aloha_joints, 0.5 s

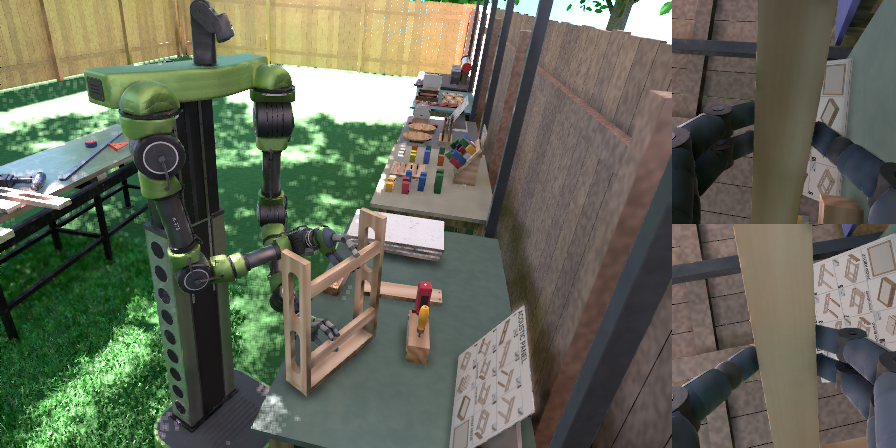R joints -62 3 97 -121 -71 -86, 497 89 1183, 98 -17 -14, -12 8 -99, 31, tips 0 -23 143, 12 25 146, -12 25 147. L joints -42 -15 83 -66 -32 78, 487 24 916, 97 -18 14, 15 3 -99, 31, tips 0 24 144, 12 -24 146, -12 -24 146. Torso joints 752. Base. Camera 1023 -884 1867, -46 76 -46, 84 55 6
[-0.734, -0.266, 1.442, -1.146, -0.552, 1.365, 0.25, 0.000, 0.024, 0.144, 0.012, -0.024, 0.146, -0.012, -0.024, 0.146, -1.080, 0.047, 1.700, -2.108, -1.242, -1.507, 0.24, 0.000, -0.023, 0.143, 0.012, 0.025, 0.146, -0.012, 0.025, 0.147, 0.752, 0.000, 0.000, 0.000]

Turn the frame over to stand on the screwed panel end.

[-0.751, -0.233, 1.346, -1.238, -0.510, 1.522, 0.13, 0.000, -0.015, 0.123, 0.012, 0.011, 0.128, -0.012, 0.009, 0.131, -1.085, 0.059, 1.616, -2.129, -1.258, -1.489, 0.13, 0.000, 0.014, 0.123, 0.012, -0.011, 0.129, -0.012, -0.011, 0.129, 0.752, 0.000, 0.000, 0.000]
